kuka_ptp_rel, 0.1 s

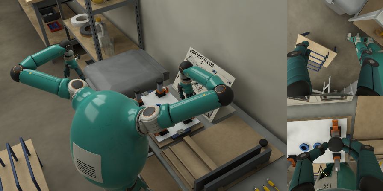R joints 109 82 -85 125 -72 83 2, 370 -233 1030, 0 0 -100, -48 -88 0, 33, tips 0 -25 145, 12 24 146, -12 25 146. L joints 101 135 -79 131 -66 93 -71, 221 454 1075, 0 0 -100, 0 -100 0, 126, tips 0 75 145, 12 -74 147, -12 -74 147. Torso joints 473. Base. Camera -770 -807 2158, 61 46 -64, 54 -84 -9

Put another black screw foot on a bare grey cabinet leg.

R: PTP_REL {A1 -0.25, A2 -0.07, A3 -0.08, A4 0.09, A5 -0.28, A6 -0.23, A7 0.10}
R: GRIP(17.6)
